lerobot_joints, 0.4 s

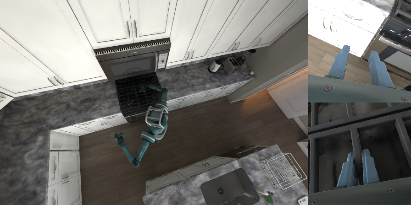R joints 29 72 -37 81 -68 49 -56, 528 -430 17, 54 48 -69, 66 -75 0, 11. L joints -5 71 21 126 -94 63 -4, 442 309 183, 63 -43 -65, -56 -83 0, 34. Torso joints 437. Base. Camera 4 344 1722, 11 -38 -92, -91 -42 6
{"right_j1.pos": 29.2, "right_j2.pos": 71.5, "right_j3.pos": -36.6, "right_j4.pos": 80.7, "right_j5.pos": -67.7, "right_j6.pos": 49.2, "right_j7.pos": -56.1, "right_grip.pos": 10, "left_j1.pos": -5.4, "left_j2.pos": 71.2, "left_j3.pos": 20.7, "left_j4.pos": 126.3, "left_j5.pos": -93.8, "left_j6.pos": 62.9, "left_j7.pos": -3.8, "left_grip.pos": 31, "t1.pos": 437.4, "forward.pos": 0.0, "left.pos": 0.0, "turn_left.pos": 0.0}

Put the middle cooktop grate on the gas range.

{"right_j1.pos": 29.0, "right_j2.pos": 71.4, "right_j3.pos": -36.7, "right_j4.pos": 80.7, "right_j5.pos": -67.8, "right_j6.pos": 49.0, "right_j7.pos": -56.2, "right_grip.pos": 40, "left_j1.pos": -5.7, "left_j2.pos": 70.9, "left_j3.pos": 21.0, "left_j4.pos": 126.3, "left_j5.pos": -93.8, "left_j6.pos": 63.1, "left_j7.pos": -4.1, "left_grip.pos": 31, "t1.pos": 437.9, "forward.pos": 0.0, "left.pos": 0.0, "turn_left.pos": 0.0}
